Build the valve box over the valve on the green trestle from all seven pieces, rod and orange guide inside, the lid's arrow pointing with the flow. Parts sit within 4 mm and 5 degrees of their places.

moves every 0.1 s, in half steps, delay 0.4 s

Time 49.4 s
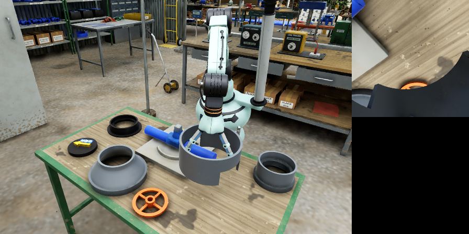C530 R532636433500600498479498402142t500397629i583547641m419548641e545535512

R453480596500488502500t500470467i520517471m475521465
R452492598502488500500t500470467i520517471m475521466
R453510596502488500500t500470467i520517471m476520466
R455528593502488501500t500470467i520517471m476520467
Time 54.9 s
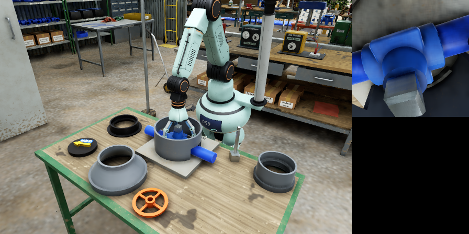C530 R505661490502600494510494401142t500408641i567539646m433539646e534526532

R500448500t500511500i490494500m510494500
R502424500499500502500t500511500i490494500m510494500
R505408497495500503500t500511500i490494500m510494500
R515414492485500508500t500511500i490494500m510494500
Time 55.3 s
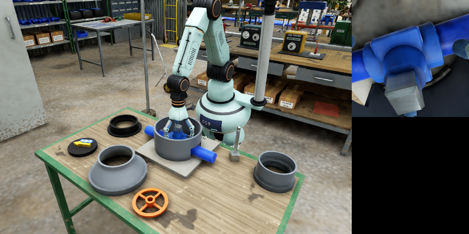C530 R505659490502600495510494401114t500425647i551530647m448530647e535526532

R521434487477500514500t500511500i490494500m510494500
R528448481471500515500t500511500i495498500m505497500
R536456477467500516500t500511500i495497500m505498500
R542464471466500512500t500510500m504498500
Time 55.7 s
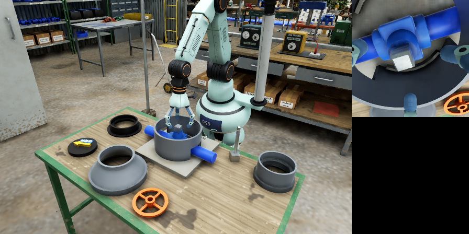C530 R506642489500600491510491401086t500439647i540523647m460523647e543519543

R553466465465500508500t500512500
R571472462473498500500t500504499i495497499m505497499
R589480466482496494500t500515496i481489493m519489493
R598496472491496488500t500503499i497499499m502498499
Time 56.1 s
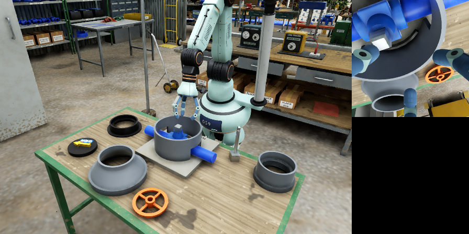C530 R513631484488594469512470405066t500452647i532519647m467519647e554514558

R605510483501498485500t500512498i490494497m510494497
R606520489513498485500t500498502i510506503m490506503
R602526496525498484500
R600530498530498487500
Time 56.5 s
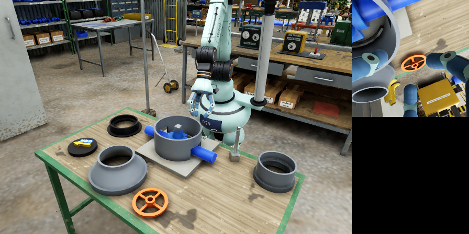C530 R532625476490587452513453412037t500467645i520512643m480512643e557514569

R598530499531498491500
R584526500521500495500
R562522501509500496500
R533512502503500497500
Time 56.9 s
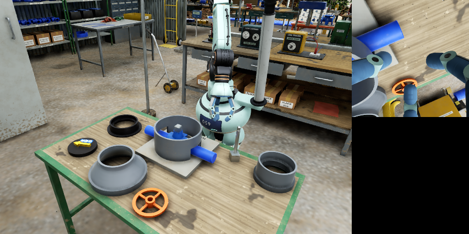C530 R554631475499594465509466407051t500465647i528517646m471517646e552514562

R513504501
hold
hold
R505522497501498498500t500505500i496498500m503498500
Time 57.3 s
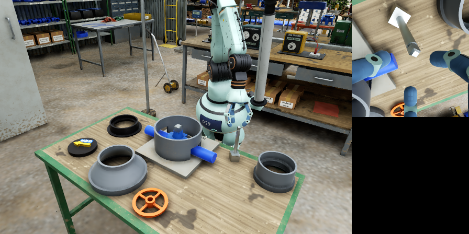C530 R568635475501597475508475404053t500465647i530517646m470517646e552515553

R509542496t500512500i490494500m510494500
R509550496t500513500
R506550499t500513500i490494500m510494500
R502548500t500513500i490494500m510494500
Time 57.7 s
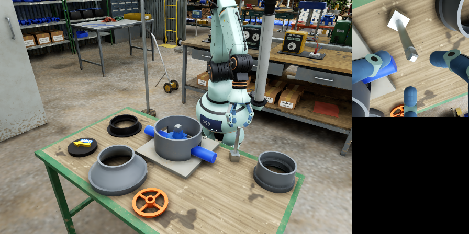C530 R569637475502597475508475403052t500466647i529517646m470517646e552516551

R500540500t500506500i490494500m510494500
R500522500t500506500i496497500m504498500
Rt500499500i499500500m505497500
Rt500510495i490494494m509495495
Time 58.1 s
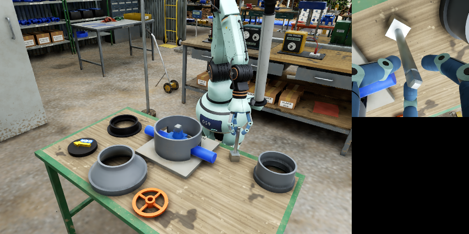C530 R570648474502597476509476403024t500482647i518510647m482511647e554518541

Rt500516491i480488487m517490488
Rt500519490i478487485m518489487
Rt500512494i486491491m510494493
Ri486490492
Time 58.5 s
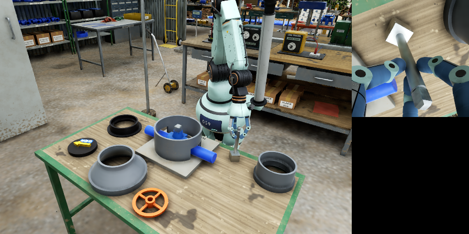C530 R570651474503597476509476403015t500485647i515509647m488507647e554519538

hold
Ri486489491m511494493
R500496500
R500486500
R500472500
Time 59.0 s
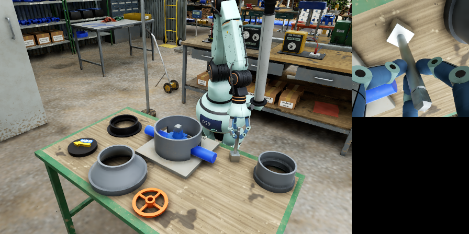C530 R570651474502597476509476403011t500487646i513509646m490506645e554519538

R500458500m511494494
R500452500
R500468500t500512494i484489490m512494493
R500486502t500514493i482488488m514493491
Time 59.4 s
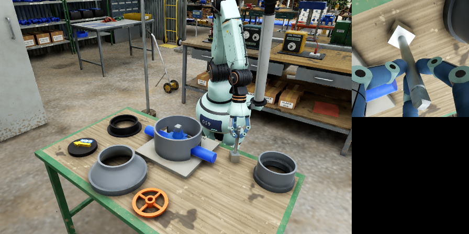C530 R570649474502597476509476403011t500487646i513508646m490506645e554519539

Rt500515492i480487487m516492490
R500498500t500516492i479487486m517492489
hold
Rt500515492m516492490
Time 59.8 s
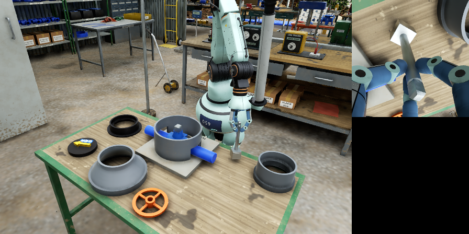C530 R570642474503597476509476403011t500487646i513508646m490506645e553517547

R488484503500502500500i480487487
R471462509500506500500
R452440514500514500500t500514493i481488488m515493491
R442428516502522501500
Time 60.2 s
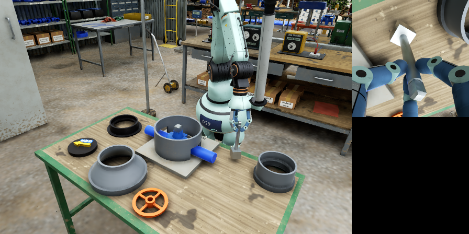C530 R570642474503597476509476403010t500488646i513508646m490506645e553517546

R438422517502526501500
R434418518502528501500
R430420519502528501500t500513493i482488488m514493492
R429428519502528501500m514494492
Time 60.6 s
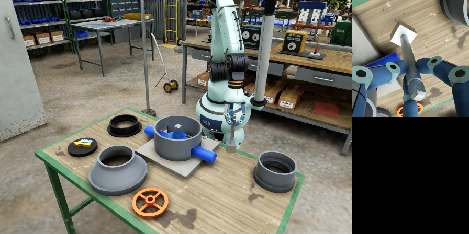C530 R563633476501597476501476403010t500488646i513508646m490506645e552515555

R423438521502528501500i482489488m513494492
R413446523502528501500
R407464525504528501500
R405484525504528501500
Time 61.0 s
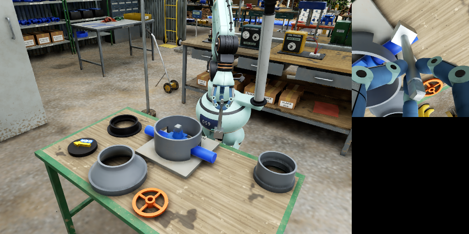C530 R548616480496597478482478404010t500488646i513508646m490506645e553514570

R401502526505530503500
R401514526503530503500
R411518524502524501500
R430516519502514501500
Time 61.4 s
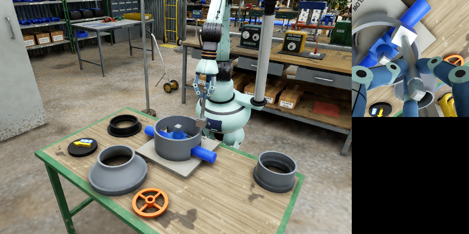C530 R529606485492598481462480410010t500488646i513508646m490506645e558514575

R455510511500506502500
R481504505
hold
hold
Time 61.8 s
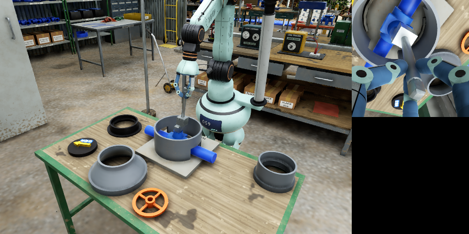C530 R510609491489598485446482418010t500488646i513508646m490506645e561513568

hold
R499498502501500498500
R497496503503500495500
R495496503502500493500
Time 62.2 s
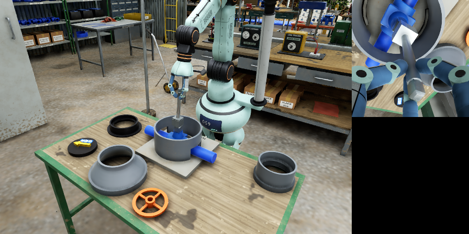C530 R506611492488598485445481419010t500488646i513508646m490506645e560513566

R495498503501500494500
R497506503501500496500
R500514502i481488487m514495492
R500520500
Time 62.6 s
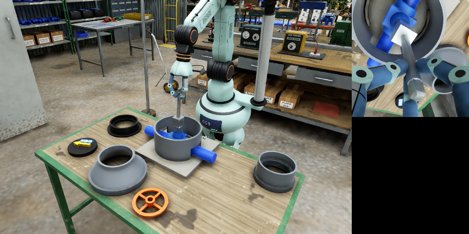C530 R505610492491599487445484418010t500488646i513508646m490506645e560514565

R500524500
R500528500
R500526500
R500514500
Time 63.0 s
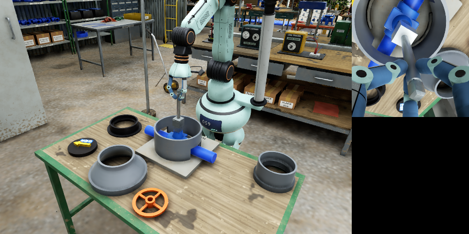C530 R505613493494599487444486418010t500488646i513508646m490506645e558514563

hold
hold
hold
R500502500
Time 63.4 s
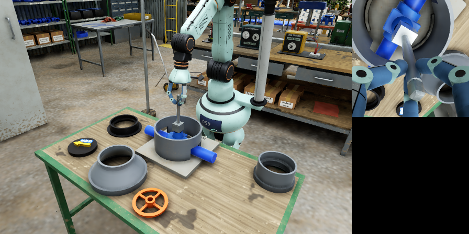C530 R505619492494599487444486418010t500488646i513508646m490506645e556514560

R502506500
hold
R500502502502502500500
Ri480488487m514494492
R500504500500500500500
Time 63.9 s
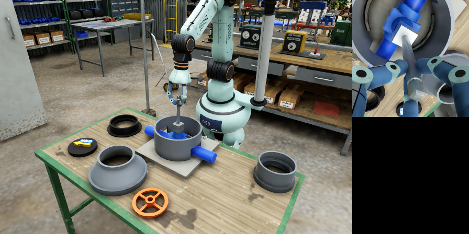C530 R505620492494599487444486418010t500488646i513508646m490506645e556514560

hold
hold
R502508500t500510495i484490490m511495494
Rt500503498i494496497m504498498
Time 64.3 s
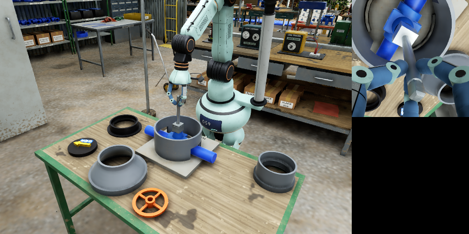C530 R505620492493599488444486419010t500488646i513508646m490507645e556514560

R500506502t500499500i501500500m499500500
R500500502t500496500i503501500m497501500
R500478502t500494500i504502500m496502500
R500452500t500480501i514507500m484509501
R498438500t500473501i525513499m475514501
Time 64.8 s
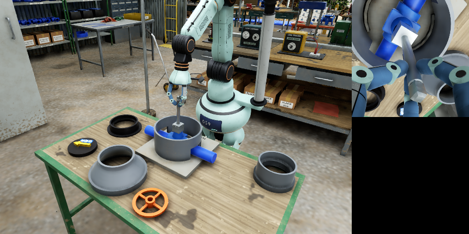C530 R505620492493599487444486419011t500489646i513509646m490507645e556514560

R491444498t500466501i531517500m468518501
R466462488495502503500t500463500i533519500m465519500
R437484478488504509500t500462500i533519500m465520500
R417506471478504518500t500462494i534519493m465520494
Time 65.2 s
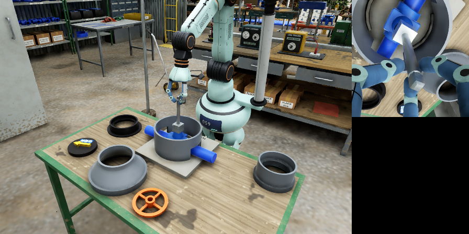C530 R505615492493599487444486419024t500480646i519512647m484510645e558514562

R410520468465506527500t500465487i532518486m468519486
R407530465462508530500t500476487i520512487
R411536462466508529500t500489493m488507491
R413544457475508523500t500496497
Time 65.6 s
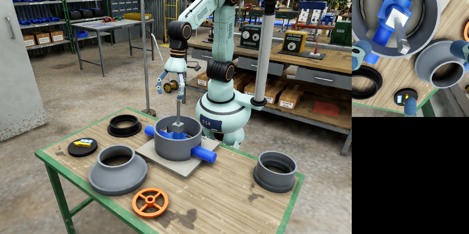C530 R497606490490598483443481420114t500435648i557533648m445532648e558514561

R419550454485508514500i502501499
R426558448493508506500t500499499
R433564442501508498500
R439568435513508487500
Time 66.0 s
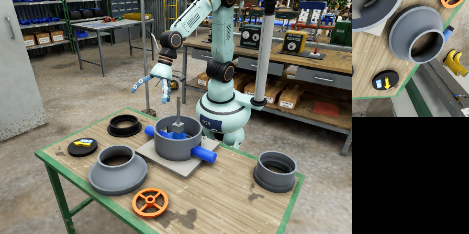C530 R474613480469586459447449433142t500400635i586550635m414550635e550516553

R445568435523508478500
R448568438532508472500
R451560444538506468500
R457554449536506469500
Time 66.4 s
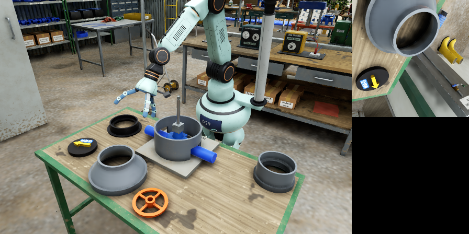C530 R460624470465584459444446437142t500399634i588551634m413551634e537521542

R462550454530506470500
R465546459523504478500
R468542460513502487500
R478530470505502495500
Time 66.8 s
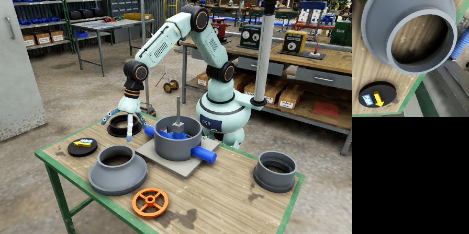C530 R449639458483597481432475431142t500399634i588551634m413551634e518540523

R491512488
hold
hold
hold
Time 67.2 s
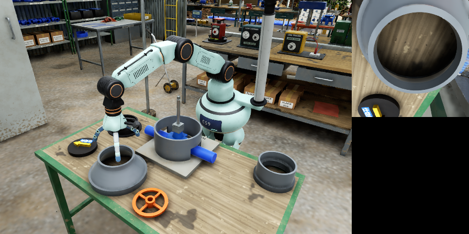C530 R442651449501600500427501431142t500399634i588551634m413551634e502571507

R498518500t500507505i496497503m505497505
R498538500t500513509i491494507m511494509
R498544500t500513509i491495507m510494508
R500538500t500511507i489494508m512493508
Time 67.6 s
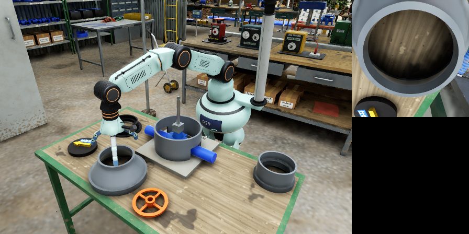C530 R441651448500600500427500431142t500399634i588551634m413551634e502572507

R500522500t500509505i490494507m511493506
Rt500508503i490494505m510494504
Rt500507501i490494503m508495502
Rt500496497i499499500m506496501
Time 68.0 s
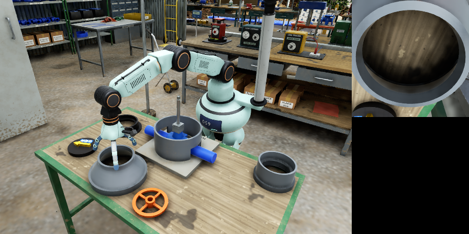C530 R441658448500600500427500431142t500410642i581547639m421546641e501574507

Rt500505501i487493505m516490505
Rt500519505i471483507m532482506
Rt500529506i457476506m545475503
R500498502
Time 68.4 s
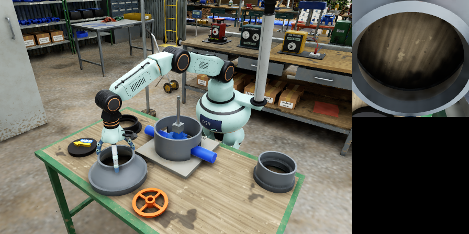C530 R441660448500600500427500431142t500418646i572541645m431540646e501575506

R500488500t500528506
R500474500
R500454500
R500446502i459478505m543477502
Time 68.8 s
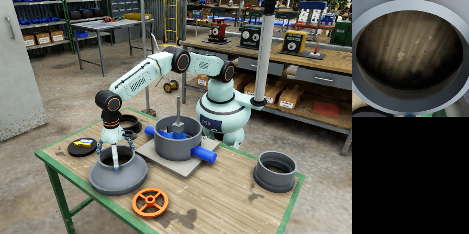C530 R441660448500600500427500431142t500418645i570539646m433537647e501575506

R500458500
hold
hold
hold
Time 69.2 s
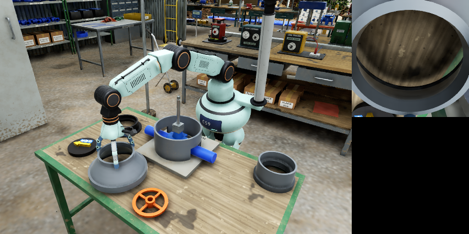C530 R441655448500600500427500431142t500418645i570539646m433537647e502573507

R510478500
R520458499
R534436498
R543420498
